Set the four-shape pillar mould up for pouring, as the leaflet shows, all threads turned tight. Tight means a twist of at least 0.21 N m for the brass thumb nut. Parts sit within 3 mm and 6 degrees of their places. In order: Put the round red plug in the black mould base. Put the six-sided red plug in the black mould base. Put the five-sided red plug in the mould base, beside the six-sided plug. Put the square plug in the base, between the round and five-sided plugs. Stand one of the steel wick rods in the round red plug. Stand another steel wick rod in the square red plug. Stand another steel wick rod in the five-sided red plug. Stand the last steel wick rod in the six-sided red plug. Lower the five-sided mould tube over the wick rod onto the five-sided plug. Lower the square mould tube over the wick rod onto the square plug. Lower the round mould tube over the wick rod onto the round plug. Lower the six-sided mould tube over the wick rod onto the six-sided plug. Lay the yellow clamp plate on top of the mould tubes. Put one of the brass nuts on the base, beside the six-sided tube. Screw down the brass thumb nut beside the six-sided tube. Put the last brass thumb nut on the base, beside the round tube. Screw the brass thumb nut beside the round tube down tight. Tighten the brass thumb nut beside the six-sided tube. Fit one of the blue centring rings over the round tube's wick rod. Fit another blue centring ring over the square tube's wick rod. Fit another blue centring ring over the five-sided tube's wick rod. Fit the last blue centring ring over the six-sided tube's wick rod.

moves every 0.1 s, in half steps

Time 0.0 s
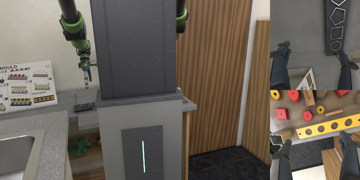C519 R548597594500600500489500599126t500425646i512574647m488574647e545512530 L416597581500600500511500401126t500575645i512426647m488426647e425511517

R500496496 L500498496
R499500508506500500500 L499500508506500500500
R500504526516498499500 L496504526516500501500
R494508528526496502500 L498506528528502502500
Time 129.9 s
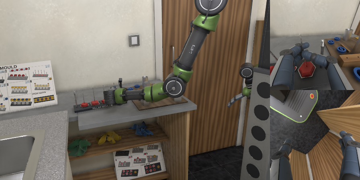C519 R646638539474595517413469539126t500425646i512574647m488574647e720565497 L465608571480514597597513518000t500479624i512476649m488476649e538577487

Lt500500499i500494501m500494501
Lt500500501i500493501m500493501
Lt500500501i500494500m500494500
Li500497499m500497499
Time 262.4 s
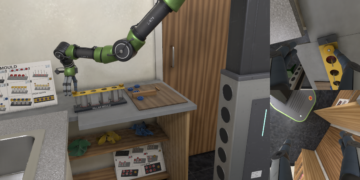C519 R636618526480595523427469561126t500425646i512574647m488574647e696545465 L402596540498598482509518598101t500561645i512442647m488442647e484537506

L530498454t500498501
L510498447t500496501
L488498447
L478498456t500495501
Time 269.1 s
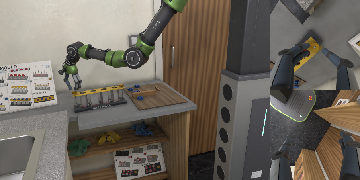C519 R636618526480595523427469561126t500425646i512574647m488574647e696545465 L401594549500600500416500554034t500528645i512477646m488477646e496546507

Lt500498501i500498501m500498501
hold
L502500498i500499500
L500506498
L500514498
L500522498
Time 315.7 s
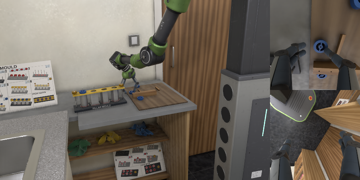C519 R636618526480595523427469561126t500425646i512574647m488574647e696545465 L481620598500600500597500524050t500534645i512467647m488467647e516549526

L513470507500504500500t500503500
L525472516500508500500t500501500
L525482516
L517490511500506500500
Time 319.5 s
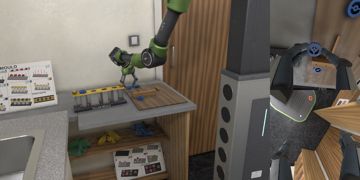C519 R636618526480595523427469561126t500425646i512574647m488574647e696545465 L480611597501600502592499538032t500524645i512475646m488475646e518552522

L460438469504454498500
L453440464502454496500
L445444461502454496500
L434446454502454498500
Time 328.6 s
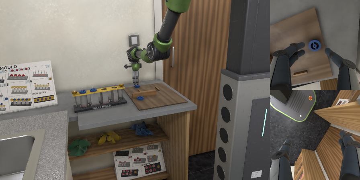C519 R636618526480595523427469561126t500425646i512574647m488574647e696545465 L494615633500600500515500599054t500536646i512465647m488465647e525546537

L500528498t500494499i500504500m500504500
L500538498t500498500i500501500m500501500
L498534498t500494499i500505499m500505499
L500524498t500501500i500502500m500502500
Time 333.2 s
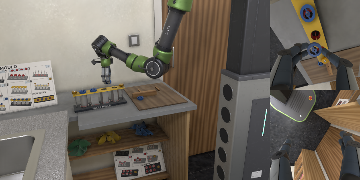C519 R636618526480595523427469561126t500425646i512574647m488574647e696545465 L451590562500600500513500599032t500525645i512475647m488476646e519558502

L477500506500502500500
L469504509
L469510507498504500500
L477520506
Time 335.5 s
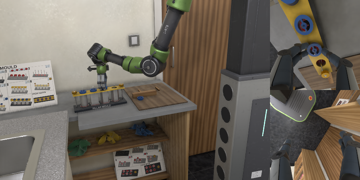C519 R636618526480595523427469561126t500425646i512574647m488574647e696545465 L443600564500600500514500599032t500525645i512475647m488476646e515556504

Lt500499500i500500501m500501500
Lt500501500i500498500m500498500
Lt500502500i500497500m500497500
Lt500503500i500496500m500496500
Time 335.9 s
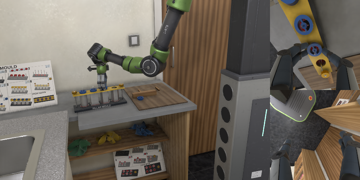C519 R636618526480595523427469561126t500425646i512574647m488574647e696545465 L443599564500600500514500599036t500527645i512474647m488474647e515556504

Lt500508500i500491500m500491500
Lt500508500i500489500m500489500
Li500489500m500490500
Li500492500m500495500
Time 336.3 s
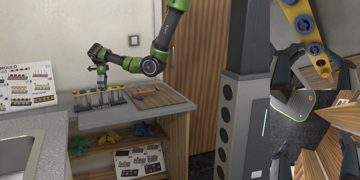C519 R636618526480595523427469561126t500425646i512574647m488574647e696545465 L444600564500600500514500599053t500535645i512465646m488464646e515556504

Lm500500501
L502488498m500502500
L502468498i500498500
L512450499500506500500i500501500
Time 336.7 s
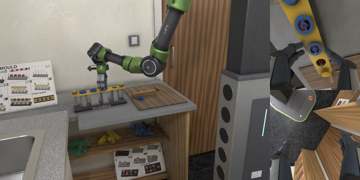C519 R636618526480595523427469561126t500425646i512574647m488574647e696545465 L444598564500600500514500599056t500536645i512461646m488464647e515556504

L534442499500514498500i500504500
L560448499500526496500
L584458499500536494500
L596476500502542494500
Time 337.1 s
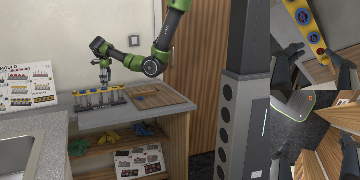C519 R636618526480595523427469561126t500425646i512574647m488574647e696545465 L451590564501600500525499597054t500536645i512464646m488465647e517557503

L600494502502544496500
L602512504502544496500
L600522504500544496500
L602534506500544496500
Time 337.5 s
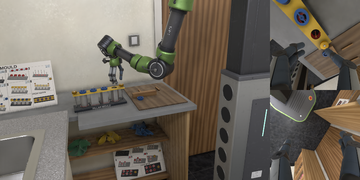C519 R636618526480595523427469561126t500425646i512574647m488574647e696545465 L467590565503600501548498588054t500536645i512464646m488465647e525560501

L604546509500544498500
L605558513502544500500
L601566516502542502500
L593574518502542502500
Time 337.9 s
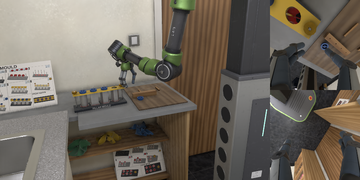C519 R636618526480595523427469561126t500425646i512574647m488574647e696545465 L482598566503600500566498575054t500536645i512464646m488465647e533562498

L583580521500540504500
L569578520500536504500
L553568516500530504500
L535548511502522504500
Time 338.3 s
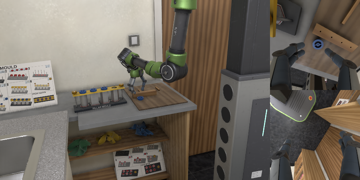C519 R636618526480595523427469561126t500425646i512574647m488574647e696545465 L496612570501600499582500557054t500536645i512464646m488465647e538563496

hold
L508510501
hold
hold
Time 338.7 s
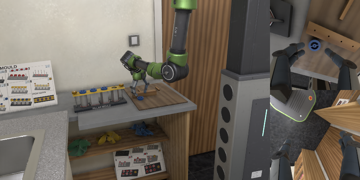C519 R636618526480595523427469561126t500425646i512574647m488574647e696545465 L498615571499600500585500552054t500536645i512464646m488465647e539563495

hold
L498516500500500498500t500499500i500501500m500501500
L498530500t500495500i500504500m500504500
L498540498t500499500i500501500m500501500
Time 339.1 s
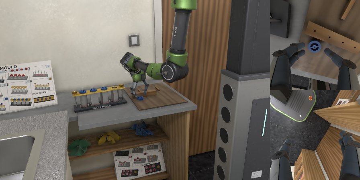C519 R636618526480595523427469561126t500425646i512574647m488574647e696545465 L498618571500600500585500552050t500533645i512466646m488467647e538563496

L498536498t500494499i500505499m500505499
L498526498t500499500i500502500m500502500
Lt500496500i500503500m500503500
Lt500502501i500500501m500500501
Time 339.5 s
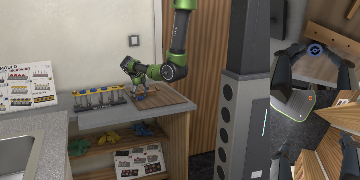C519 R636618526480595523427469561126t500425646i512574647m488574647e696545465 L498622571500600500585500552044t500530645i512469646m488469646e538563496

hold
L502498498m500499500
Lt500501500
L502498498500488500500
L500498500500466500500
L500500500500458500500
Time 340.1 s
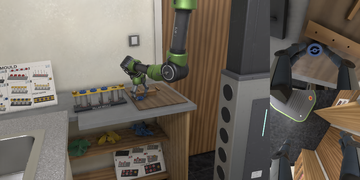C519 R636618526480595523427469561126t500425646i512574647m488574647e696545465 L498622571500600500582500557047t500533646i512468647m488469647e539563495

L500498500500466500500
hold
hold
hold
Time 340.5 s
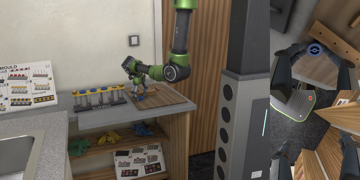C519 R636618526480595523427469561126t500425646i512574647m488574647e696545465 L498622571500600500573500569047t500533646i512468647m488468647e541563493

hold
L500500498t500495500i500506500m500505500
hold
Lt500495500i500506500m500505500
Lt500495500i500506500m500505500
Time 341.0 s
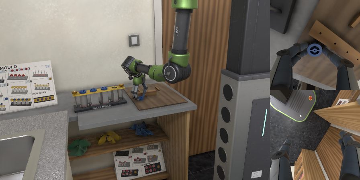C519 R636618526480595523427469561126t500425646i512574647m488574647e696545465 L498622571500600500573500569039t500529646i512473647m488472647e541563493

Lt500495500i500506500m500505500
Lt500499500i500501500m500505500
Lt500497499i500503499m500502500
Lt500492498i500507498m500504499
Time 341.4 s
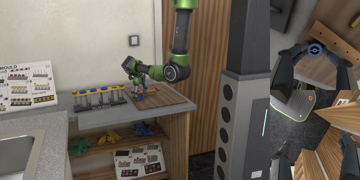C519 R636618526480595523427469561126t500425646i512574647m488574647e696545465 L498622571500600500573500569035t500527646i512475647m488476647e541563493

Lt500488496i500509497m500507498
Lt500491497i500507498m500505498
Lt500491498i500508498m500506498
Li500509498m500507498
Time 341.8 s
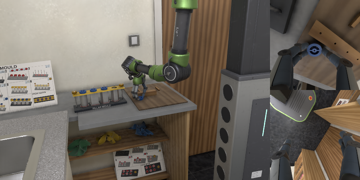C519 R636618526480595523427469561126t500425646i512574647m488574647e696545465 L498622571500600500573500569033t500526645i512475647m488475647e541563493

L500500498500518500500
L500500498500548500500
L500500498500576500500
L500500498500594500500
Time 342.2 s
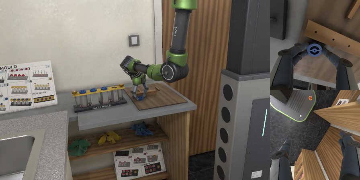C519 R636618526480595523427469561126t500425646i512574647m488574647e696545465 L498622571500600500588500547033t500526645i512476647m488476646e538563496

L500498500500584500500
L500498500500554498500t500490497m500507498
Lt500488497i500510497m500508498
Lt500491498i500508498m500506499
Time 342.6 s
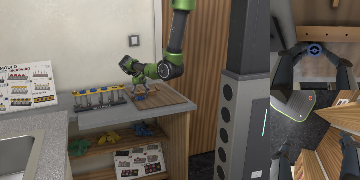C519 R636618526480595523427469561126t500425646i512574647m488574647e696545465 L498622571501600500598499518033t500525645i512476647m488476646e535562500

hold
hold
Lt500496499i500504499m500503499
Lt500499500i500501500m500500499
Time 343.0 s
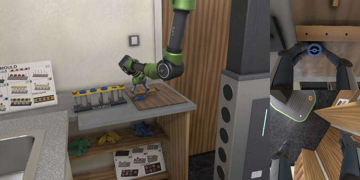C519 R636618526480595523427469561126t500425646i512574647m488574647e696545465 L498622571501600500598499518033t500526645i512475647m488476647e534562501

Lt500501500i500498500m500498500
Lt500503500i500497500m500497500
Lt500504500i500496500m500496500
Lt500505500i500494500m500495500
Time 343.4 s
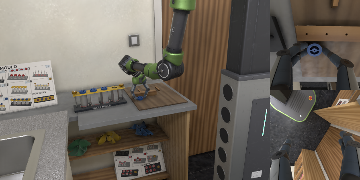C519 R636618526480595523427469561126t500425646i512574647m488574647e696545465 L498622571501600500598499518041t500530646i512472647m488472647e534562501

Li500496500
hold
hold
hold
L502500498500478502500
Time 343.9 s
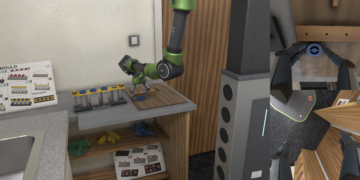C519 R636618526480595523427469561126t500425646i512574647m488574647e696545465 L498622571501600500598499519047t500532646i512469647m488469647e534562501

L500500498500440502500
L500500498500424500500
L500498500500442500500
hold
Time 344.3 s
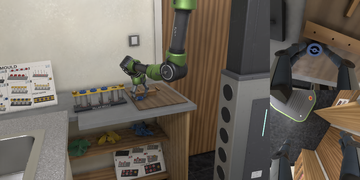C519 R636618526480595523427469561126t500425646i512574647m488574647e696545465 L498622571500600499587500549047t500532646i512469647m488469647e538563496

hold
hold
hold
L500498498500476500500
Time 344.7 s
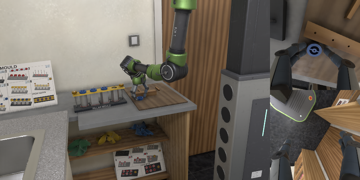C519 R636618526480595523427469561126t500425646i512574647m488574647e696545465 L498622571500600499586500552047t500532646i512469647m488469647e538563496

L500498498500456500500
L500498498502458500500
L502498498502474500500
hold
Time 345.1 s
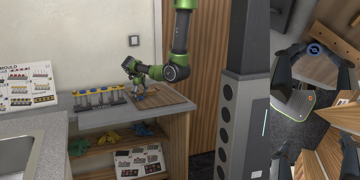C519 R636618526480595523427469561126t500425646i512574647m488574647e696545465 L498622571500600500573500568047t500532646i512469647m488469647e540563493

hold
L500500500
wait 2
Lt500496500i500505499m500504500
Lt500495500i500506499m500505500
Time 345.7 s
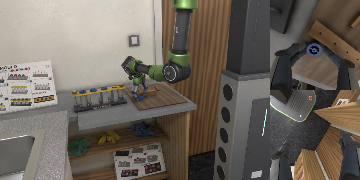C519 R636618526480595523427469561126t500425646i512574647m488574647e696545465 L498622571500600500573500569045t500532646i512469647m488469647e541563493

Lt500495500m500505500
Lt500495500i500505500m500505500
Lt500495500i500504500m500505500
Lt500499500i500499500m500505500
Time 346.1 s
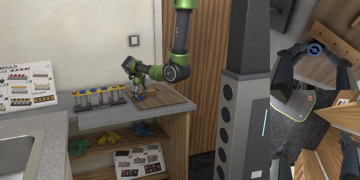C519 R636618526480595523427469561126t500425646i512574647m488574647e696545465 L498622571500600500573500569035t500526646i512474647m488475647e541563493

Lt500497499i500502500m500501500
Lt500492498i500505499m500504499
Lt500488496i500508498m500507498
Lt500491497i500506498m500506498
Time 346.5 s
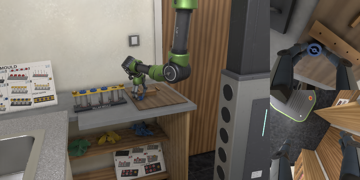C519 R636618526480595523427469561126t500425646i512574647m488574647e696545465 L498622571500600500573500569033t500525645i512474647m488475647e541563493

Li500508498m500508498
Lt500492498
L500498498500506500500
L500500498500532500500t500491498
L500500498500562500500
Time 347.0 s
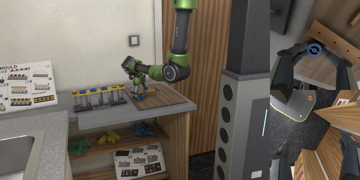C519 R636618526480595523427469561126t500425646i512574647m488574647e696545465 L498622571500600500576500565033t500525645i512475646m488475647e540563493

L500500498500586500500i500509498m500509498
L500498498500592500500
L502498498500570498500t500489497i500510498m500510497
Lt500488497
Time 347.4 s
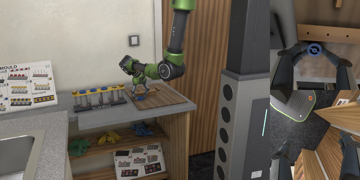C519 R636618526480595523427469561126t500425646i512574647m488574647e696545465 L498622571500600500598500521032t500525645i512475647m488476647e535562499

hold
hold
Li500510497
hold
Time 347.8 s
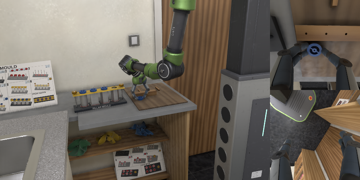C519 R636618526480595523427469561126t500425646i512574647m488574647e696545465 L498622571501600500598499518032t500525645i512475647m488476647e535562500

Lt500494499i500505499m500505499
Lt500499500i500500501m500500501
Lt500501500i500498500m500498500
Lt500502500i500497500m500497500
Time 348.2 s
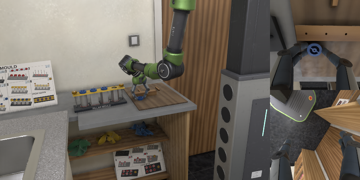C519 R636618526480595523427469561126t500425646i512574647m488574647e696545465 L498622571501600500598499518036t500527646i512473647m488474647e535562501

Lt500504499i500496499m500496499
Lt500506500i500495500m500494500
Lm500496500
Lt500503500i500498500
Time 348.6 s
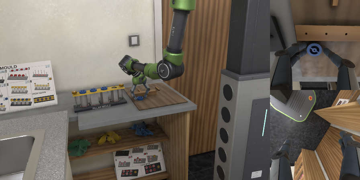C519 R636618526480595523427469561126t500425646i512574647m488574647e696545465 L498622571501600500598499518045t500532645i512469647m488470647e535562501

hold
hold
L500500500500478500500
L498500500500440502500
L500500500500424500500
